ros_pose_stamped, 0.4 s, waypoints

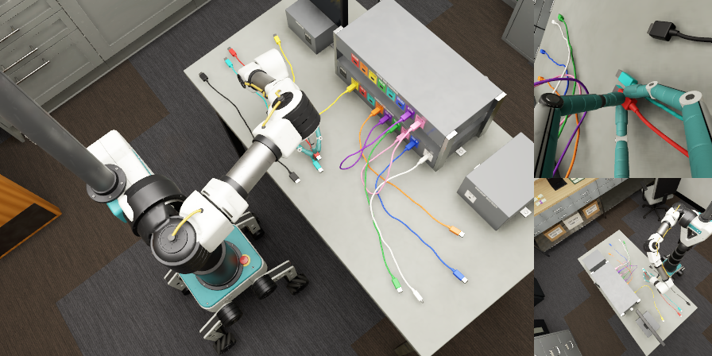R 475 -60 33, -13 -80 -59, 9 58 -81, 5, tips 0 -3 196, 11 1 198, -11 4 199. Base. Camera 144 -611 1428, 11 38 -92, 79 -60 -15
pose: {position: {x: 0.4747, y: -0.0603, z: 0.0326}, orientation: {x: -0.069, y: -0.889, z: 0.452, w: 0.039}}
gripper: {position: 0.0045}
thumb: {thumb_x: 0.0000, thumb_y: -0.0034, thumb_z: 0.1956}
index: {index_x: 0.0108, index_y: 0.0011, index_z: 0.1981}
middle: {middle_x: -0.0110, middle_y: 0.0042, middle_z: 0.1988}
base: {forward: 0.0000, left: 0.0000, turn_left: 0.000}

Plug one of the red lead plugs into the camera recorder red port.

pose: {position: {x: 0.4881, y: -0.0568, z: 0.0795}, orientation: {x: 0.023, y: -0.890, z: 0.456, w: -0.009}}
gripper: {position: 0.0190}
thumb: {thumb_x: 0.0000, thumb_y: 0.0091, thumb_z: 0.1905}
index: {index_x: -0.0161, index_y: -0.0090, index_z: 0.1865}
middle: {middle_x: 0.0164, middle_y: -0.0093, middle_z: 0.1861}
base: {forward: 0.0000, left: -0.0001, turn_left: 0.000}
